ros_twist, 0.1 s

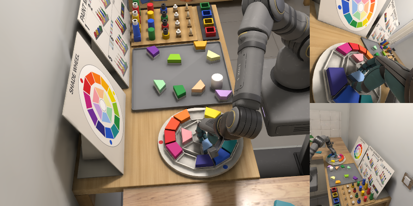R 379 288 35, 0 0 -100, 51 -86 0, 31, tips 13 18 105, 17 61 106, 4 62 105. Base. Camera 468 880 865, 5 -67 -74, -100 2 -8

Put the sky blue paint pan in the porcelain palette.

twist: {linear: {x: 0.005, y: -0.009, z: 0.017}, angular: {x: 0.00, y: 0.00, z: 0.00}}
gripper: {position: 0.033}
thumb: {thumb_x: 0.000, thumb_y: 0.000, thumb_z: 0.000}
index: {index_x: 0.000, index_y: 0.000, index_z: 0.000}
middle: {middle_x: 0.000, middle_y: 0.000, middle_z: 0.000}
cmd_vel: {linear: {x: 0.000, y: 0.000}, angular: {z: 0.00}}
